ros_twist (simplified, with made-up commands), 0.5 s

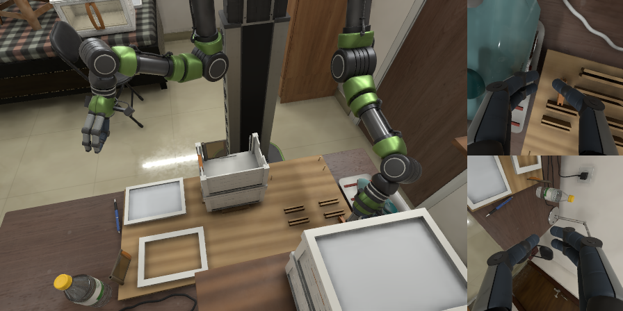R 324 -564 302, 71 -35 -60, 64 -1 77, 17, tips 0 -18 145, 12 16 146, -12 16 147. L 617 173 69, 16 14 -98, 15 -98 -12, 22, tips 0 20 145, 12 -19 147, -12 -19 147. Base. Camera 833 -278 842, -59 12 -80, 21 98 -1

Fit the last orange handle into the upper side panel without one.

right_twist: {linear: {x: 0.000, y: 0.000, z: 0.000}, angular: {x: 0.00, y: 0.00, z: 0.00}}
right_gripper: {position: 0.017}
right_thumb: {thumb_x: 0.000, thumb_y: 0.000, thumb_z: 0.000}
right_index: {index_x: 0.000, index_y: 0.000, index_z: 0.000}
right_middle: {middle_x: 0.000, middle_y: 0.000, middle_z: 0.000}
left_twist: {linear: {x: -0.044, y: -0.057, z: -0.003}, angular: {x: 0.00, y: 0.28, z: -0.37}}
left_gripper: {position: 0.022}
left_thumb: {thumb_x: 0.000, thumb_y: 0.000, thumb_z: 0.000}
left_index: {index_x: 0.000, index_y: 0.000, index_z: 0.000}
left_middle: {middle_x: 0.000, middle_y: 0.000, middle_z: 0.000}
cmd_vel: {linear: {x: 0.000, y: 0.000}, angular: {z: 0.000}}
